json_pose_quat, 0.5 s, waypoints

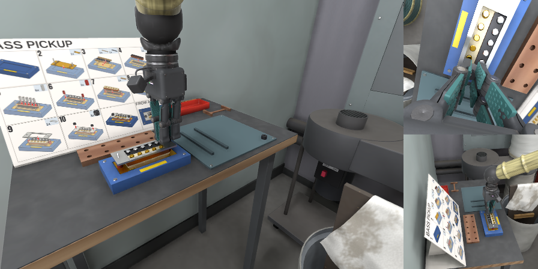R 784 -361 66, 1 0 -100, 98 -20 0, 10. Camera 455 -71 274, 55 -71 -44, -79 -62 1
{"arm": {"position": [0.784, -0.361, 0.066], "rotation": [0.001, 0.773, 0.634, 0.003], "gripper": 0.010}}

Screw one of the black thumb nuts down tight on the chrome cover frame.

{"arm": {"position": [0.785, -0.363, 0.064], "rotation": [0.005, 0.875, 0.484, 0.001], "gripper": 0.020}}
